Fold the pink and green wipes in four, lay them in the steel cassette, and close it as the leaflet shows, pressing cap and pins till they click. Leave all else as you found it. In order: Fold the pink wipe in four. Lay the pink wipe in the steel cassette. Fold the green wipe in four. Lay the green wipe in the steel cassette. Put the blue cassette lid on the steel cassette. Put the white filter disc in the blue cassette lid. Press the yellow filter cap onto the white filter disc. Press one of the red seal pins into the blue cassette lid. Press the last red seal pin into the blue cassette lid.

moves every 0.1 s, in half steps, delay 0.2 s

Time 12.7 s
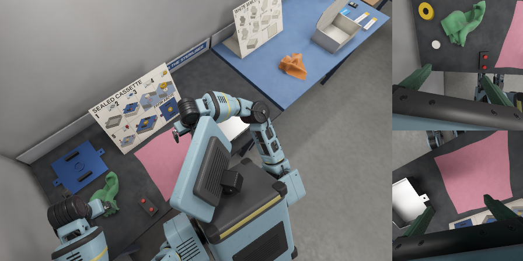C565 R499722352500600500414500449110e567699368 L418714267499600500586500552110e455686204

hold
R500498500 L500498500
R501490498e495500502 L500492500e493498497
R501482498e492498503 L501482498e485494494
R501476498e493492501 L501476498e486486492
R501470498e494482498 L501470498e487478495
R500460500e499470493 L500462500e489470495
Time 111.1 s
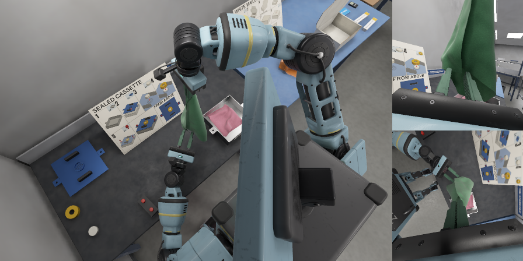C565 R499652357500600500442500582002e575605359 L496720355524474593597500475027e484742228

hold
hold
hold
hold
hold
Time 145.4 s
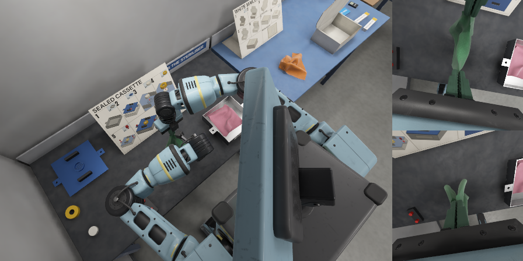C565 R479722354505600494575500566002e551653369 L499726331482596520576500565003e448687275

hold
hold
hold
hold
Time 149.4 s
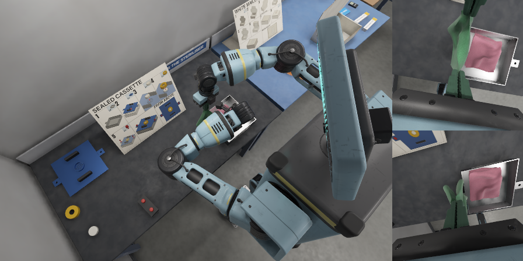C565 R518722387505600494575500566002e589653401 L537726364483596521576500565003e486687308

hold
hold
hold
hold
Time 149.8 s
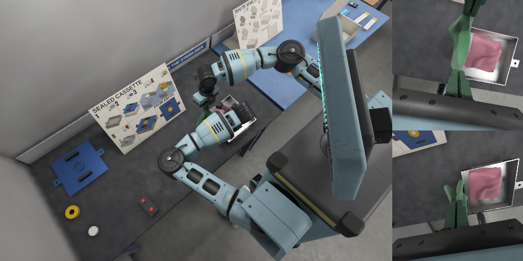C565 R518722387505600494575500566002e589653401 L537726364483596521576500565003e486687308

hold
hold
hold
hold
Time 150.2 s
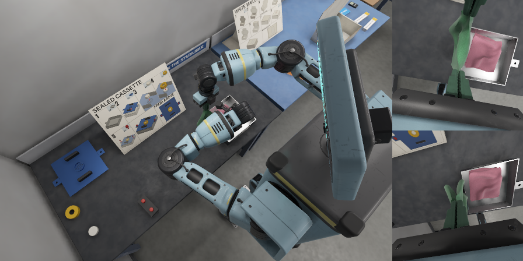C565 R518722387505600494575500566002e589653401 L537726364483596521576500565003e486687308

hold
hold
hold
hold
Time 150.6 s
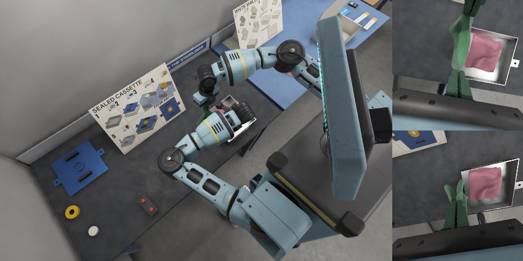C565 R518722387505600494575500566002e589653401 L537726364483596521576500565003e486687308

hold
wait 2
R500504500 L500504500
R498526504 L497526503e494490498
R496552509 L497554507e497496497
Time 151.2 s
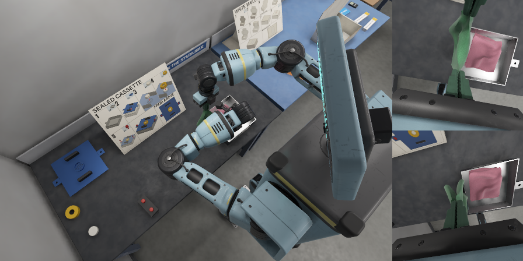C565 R518722387505600494575500566002e589653401 L537726364483596521576500565003e486687308

R506572522 L505572519e510520506
R519576534500500500500 L520578530502500501500e527536520
R540570545 L541570543
R557558552 L557558552
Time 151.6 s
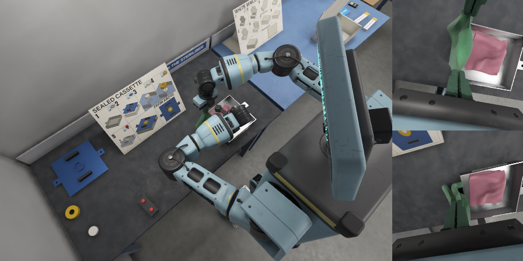C565 R518734390505600494575500566002e589658402 L538738367482596520576500565003e487688308

R563552552e548516541 L563552552
R561552551e546516536 L561552551
R557550550e543518531 L557550550
R554552546e541522528 L556550547
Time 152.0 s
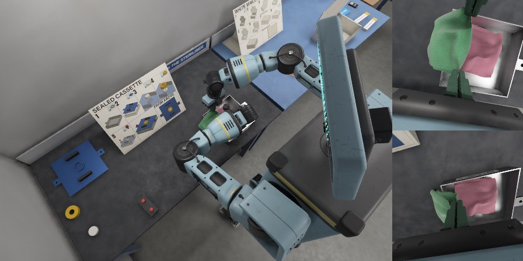C565 R531748402505600494575500566002e600665412 L551752379482596521576500565003e501697320

R548546541e536520523 L552544543e561532530
R545544538e531520519 L545538538
R538536533 L540532534
R535532530 L536526532
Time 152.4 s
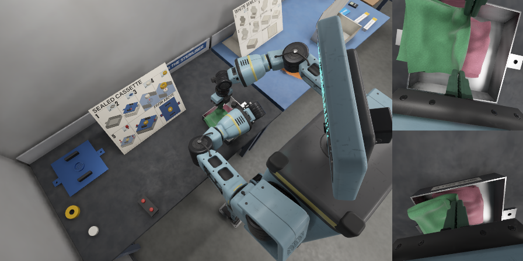C565 R541758410505600493576500566002e606668416 L561761387482596520576500565003e511701325

R534534527 L532524526
R527528524 L526520521
R516516513 L514510512
R505506504501500498500
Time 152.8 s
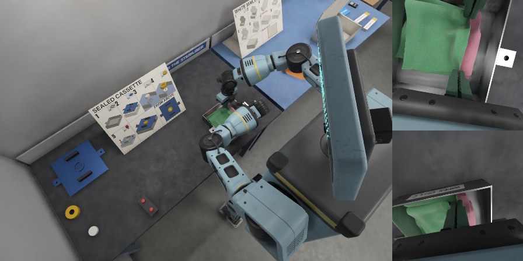C565 R548764417505600493575500566002e612672419 L568767393482596520576500565003e522704330

L500500500
hold
hold
hold
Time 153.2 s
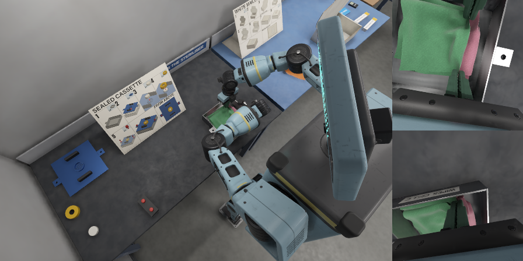C565 R549766418506600494575500566002e613674419 L569768395482596521576500565003e525705330

R500500500500500500520 L500500500500500500534
hold
hold
hold
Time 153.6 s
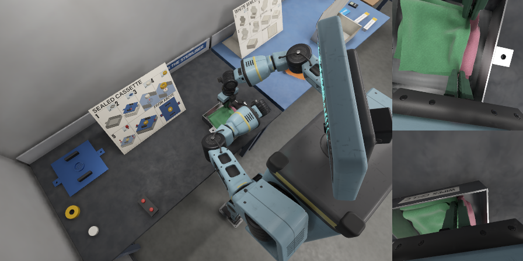C565 R550766418506600494575500566019e613674419 L569768395482596521576500565019e525705330

hold
hold
R506494507 L507494505
R521482517 L519484517
R526460521 L525462523
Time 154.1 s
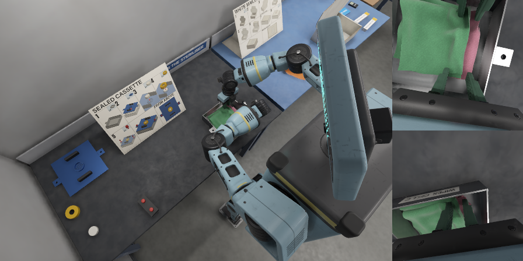C565 R550766418506600494575500566022e613674419 L570768395482596521576500565037e525705330

R516432513e526452515 L518434514
R519418506e533440516 L494418493500496500500
R550424505502502501500e564440522 L465422468500488500500
R583438508503502503500e596448525 L442442446499480502500e434482477
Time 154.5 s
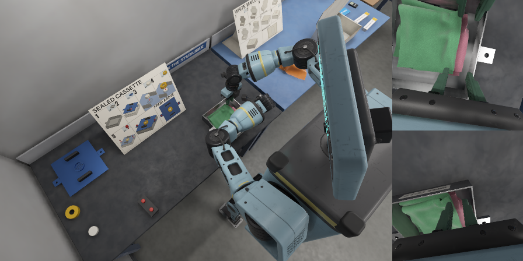C565 R554757421505600494575500566022e619668422 L574759398482596521576500565037e528701334

R608450510503500503500e617456520 L426470428499470502500e422496459
R617458510505500504500e626464513 L413490418500466500500e417510444
R615464509505500504500e628474503 L409502412500466500500e412500440
R601468507503500503500e619488495 L407502412499466502500e413482438
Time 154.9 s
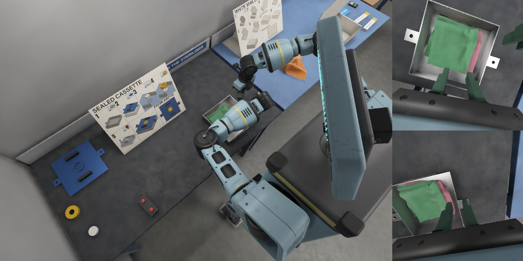C565 R569743423503600496576500565022e637656426 L563747388479596519566500575037e515697329

R578474506501500503500e596506492 L405500411497466501500e415466434
R550486505502500501500e561514493 L407500410498466499500e421476424
R523494503 L406500409498466499500e427490414
L407502410497466501500e438496405
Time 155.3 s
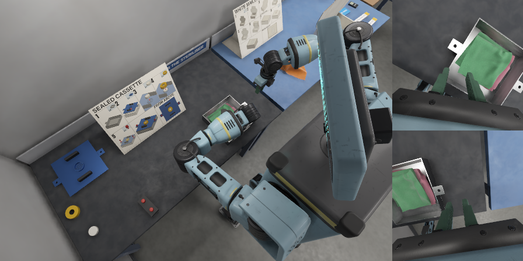C565 R591736424500600499576501565022e662653426 L543746369475596513546500589037e496695316

L407502412497466501500e444494399
L409500412500466500500e449488392
L409502411500466500500e455486388
L409498411499466502500e465482386
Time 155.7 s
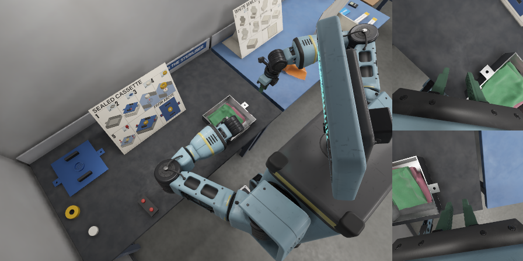C565 R593735425500600500576500565022e666654425 L523746350472596506522500597037e482693296

L410498413497468501500e475476383
L410500413498468499500e484472383
R500502500 L410500413500468500500e492470384
L410500413499468502500e499468387
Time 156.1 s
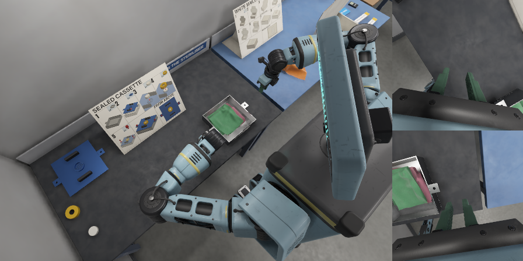C565 R594735425500600500576500565022e666654425 L503746331471596499498501600037e473689271

L410498413499466502500e508464393
L411498411499466502500e516468398
L413500412500468500500
L412500414500468500500
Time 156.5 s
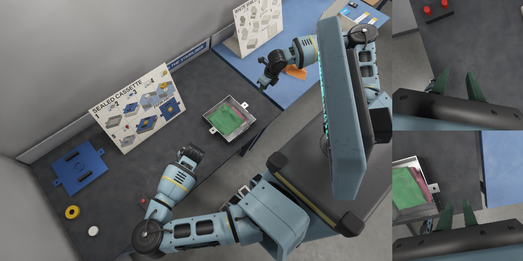C565 R593735425500600500576500565022e666654425 L484745313472596492473501596037e473682246

L410498413499468502500
L410498413497468501500
L410498413500468500500
L412498414500466500500
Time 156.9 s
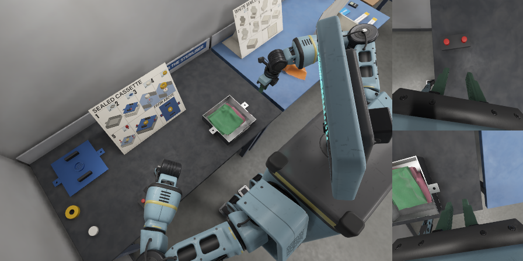C565 R593735425500600500576500565022e666654426 L462745291475595484448501586037e479673224

L413498412499466502500
L412498414499468502500
L412500414499468502500
L412500414499468502500
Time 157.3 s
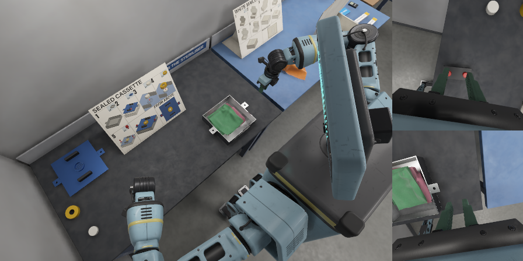C565 R594735424500600500576500565022e666654426 L446745275479595479431501572037e483669218

L412498414499468502500
L413498417499468502500
L420498421499470502500
L431498432500474500500
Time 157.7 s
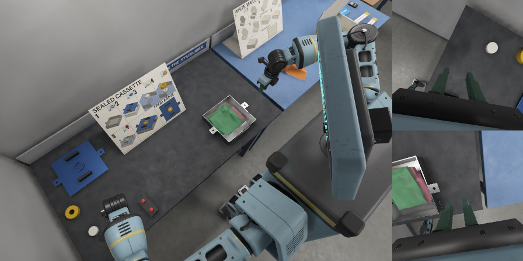C565 R594735425500600500576500565022e666654426 L427744256484595474416500554037e484668216

L442498446499480502500
L463500465499488502500
L483500484
hold
